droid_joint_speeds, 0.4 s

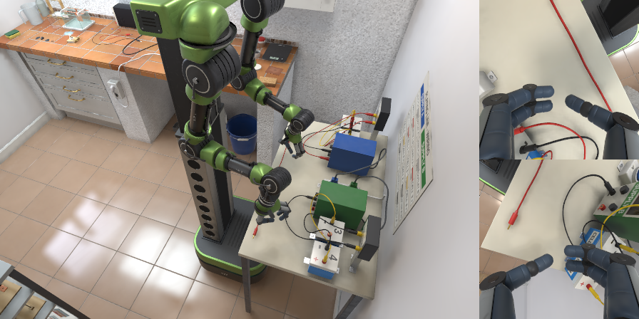R joints 16 -25 125 -18 -110 -58, 304 -278 152, 29 19 -94, 73 59 35, 15, tips 0 -17 130, 12 15 131, -12 16 130. L joints -21 -23 107 -6 -110 -18, 272 142 52, 16 -17 -97, -78 59 -23, 15, tips 0 17 129, 12 -15 130, -12 -16 131. Torso joints 836. Base. Camera 418 -863 1180, -26 60 -76, 94 35 -4

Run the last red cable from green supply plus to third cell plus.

[-0.16, -0.08, -0.37, 0.11, 0.02, 0.91, 0.88, 0.000, 0.000, 0.000, 0.000, 0.000, 0.000, 0.000, 0.000, 0.000, 0.59, -0.18, 0.04, 0.01, 0.04, 0.11, 0.88, 0.000, 0.000, 0.000, 0.000, 0.000, 0.000, 0.000, 0.000, 0.000, 0.000, 0.000, 0.000, 0.000]
